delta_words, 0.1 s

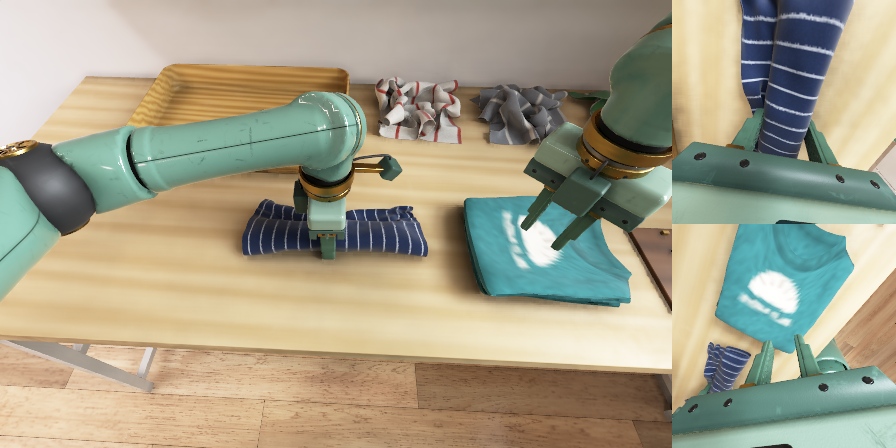R 261 336 231, 0 100 -1, 67 -1 -74, 30. L -11 441 292, 0 100 -1, -1 -1 -100, 54. Base. Head 3 54. Camera 1237, 0 81 58, 100 0 0

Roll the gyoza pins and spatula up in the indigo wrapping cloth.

R right 0 L up 1 near 1 close 2 B500500500
